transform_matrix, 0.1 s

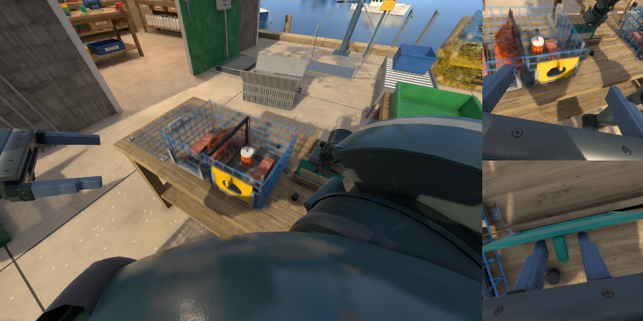R 216 -535 123, 10 -28 -96, -94 -34 0, 36. L 424 40 406, -11 -89 -44, -99 13 -2, 110. Base. Head -38 48. Camera 91 -48 632, 53 -41 -74, -62 -79 0
right matrix: 0.327 -0.940 0.101 0.216 -0.897 -0.342 -0.279 -0.535 0.296 0.001 -0.955 0.123; gripper: 0.036
left matrix: -0.075 -0.991 -0.111 0.424 -0.432 0.132 -0.892 0.040 0.899 -0.019 -0.438 0.406; gripper: 0.110
base: 0.000 0.000 0.000
head: -0.663 0.837

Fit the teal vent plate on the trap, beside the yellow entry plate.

right matrix: 0.327 -0.940 0.100 0.217 -0.898 -0.342 -0.278 -0.535 0.296 0.001 -0.955 0.123; gripper: 0.000
